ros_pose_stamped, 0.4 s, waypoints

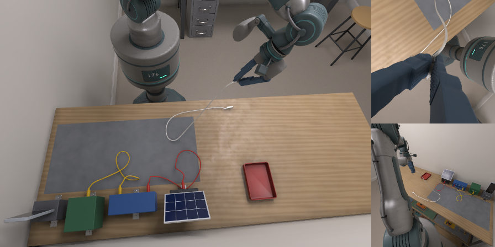R 495 231 309, -17 -33 -93, -89 -35 29, 4. Base. Camera 815 -99 852, -37 17 -91, 33 94 4
pose: {position: {x: 0.4951, y: 0.2308, z: 0.3093}, orientation: {x: 0.822, y: -0.537, z: 0.020, w: 0.188}}
gripper: {position: 0.0045}
base: {forward: 0.0000, left: 0.0000, turn_left: 0.000}

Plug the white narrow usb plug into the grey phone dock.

pose: {position: {x: 0.4981, y: 0.2126, z: 0.4066}, orientation: {x: 0.856, y: -0.458, z: 0.074, w: 0.229}}
gripper: {position: 0.0048}
base: {forward: -0.0001, left: -0.0002, turn_left: 0.000}
